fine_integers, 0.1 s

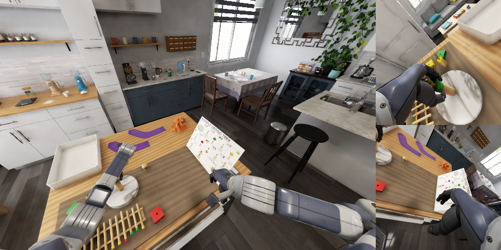R 364 -122 1191, 0 0 -100, 97 26 0, 70, tips 15 5 125, 24 90 126, 6 89 125, -10 40 66, -22 39 60. L 499 412 1013, 0 1 -100, 54 -84 0, 30, tips 15 -24 124, 24 -70 125, 6 -69 126, -10 -40 66, -21 -39 59. Base. Head 0 37. Camera 122 0 1706, 79 0 -61, 0 -100 0
36447,-12189,119129,-19092,-24942,22,6956,1524,463,12481,2355,8962,12554,586,8877,12528,-994,4025,6626,-2174,3920,5984,49891,41231,101305,-30118,-8784,-70,2965,1525,-2447,12434,2369,-6954,12510,646,-6870,12563,-978,-4032,6589,-2145,-3928,5926,0,0,0,6,6500

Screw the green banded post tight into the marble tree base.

36365,-12153,119161,-19095,-24942,30,6951,1524,525,12479,2351,9011,12487,583,8834,12539,-996,4026,6580,-2100,3920,5989,49836,41305,101313,-30382,-8161,-35,2205,1525,-2837,12434,2369,-6563,12510,647,-6273,12515,-987,-4053,6524,-2113,-3917,5945,1,-8,1,16,6503
